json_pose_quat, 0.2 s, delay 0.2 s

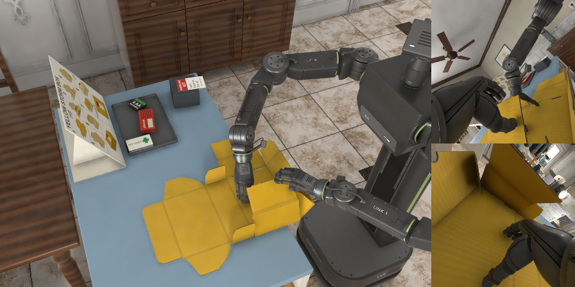R 583 -45 836, 0 -3 -100, 27 96 -3, 81, tips 13 -11 103, 18 89 104, 3 90 105, -10 90 102, -24 88 86. L 500 56 957, 39 -51 -77, -46 61 -64, 46, tips 13 -11 104, 18 -69 105, 3 -70 105, -10 -70 102, -23 -72 92. Base. Camera 1000 731 2046, -24 -62 -74, -93 37 -1
{"right": {"position": [0.583, -0.045, 0.836], "rotation": [0.002, 0.137, 0.990, -0.017], "gripper": 0.081, "thumb": [0.013, -0.011, 0.103], "index": [0.018, 0.089, 0.104], "middle": [0.003, 0.090, 0.105], "ring": [-0.010, 0.090, 0.102], "little": [-0.024, 0.088, 0.086]}, "left": {"position": [0.500, 0.056, 0.957], "rotation": [0.111, -0.300, 0.890, -0.324], "gripper": 0.046, "thumb": [0.013, -0.011, 0.104], "index": [0.018, -0.069, 0.105], "middle": [0.003, -0.070, 0.105], "ring": [-0.010, -0.070, 0.102], "little": [-0.023, -0.072, 0.092]}, "base": [0.000, 0.000, 0.000]}

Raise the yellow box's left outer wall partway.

{"right": {"position": [0.581, -0.045, 0.825], "rotation": [-0.006, 0.134, 0.990, -0.037], "thumb": [0.013, -0.011, 0.104], "middle": [0.006, 0.084, 0.108]}, "left": {"position": [0.501, 0.056, 0.956], "rotation": [0.110, -0.301, 0.890, -0.325], "gripper": 0.050, "thumb": [0.014, -0.007, 0.105], "middle": [0.003, -0.071, 0.105], "ring": [-0.010, -0.071, 0.102], "little": [-0.023, -0.073, 0.092]}}
